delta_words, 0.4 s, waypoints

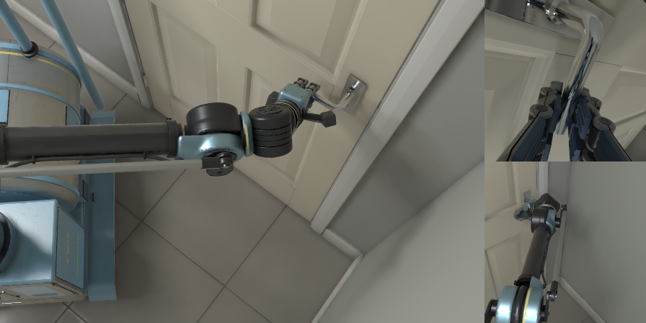R 167 1085 560, 36 66 66, -25 75 -61, 15. Camera 2092, 2 94 34, 100 -3 0

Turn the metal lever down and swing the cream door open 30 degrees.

R right 16 down 39 near 12 tipnear 16 cw 1 tipright 23 close 15
